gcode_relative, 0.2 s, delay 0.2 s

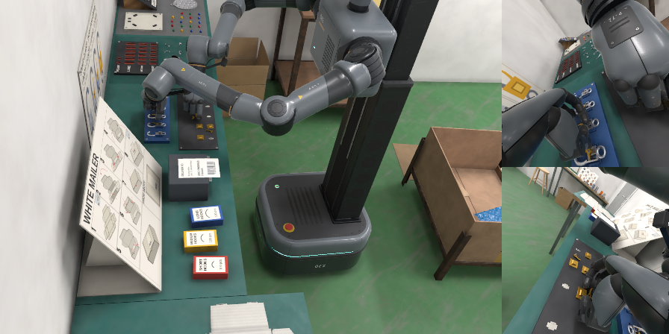R 534 31 13, -1 -1 -100, 24 97 -1, 5, tips 17 32 108, 25 61 109, 6 44 75, -13 40 66. L 665 45 23, -1 2 -100, -21 98 2, 0, tips 17 -38 107, 24 -53 109, 6 -44 64, -14 -42 56. Camera 687 1324 1040, -20 -69 -69, -98 17 11

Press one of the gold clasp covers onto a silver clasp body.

T1 G91 G1 X-0.1 Y0.2 Z-1.4 A0.0 B0.0 C0.0 S4.4
T2 G91 G1 X0.5 Y-0.6 Z-0.7
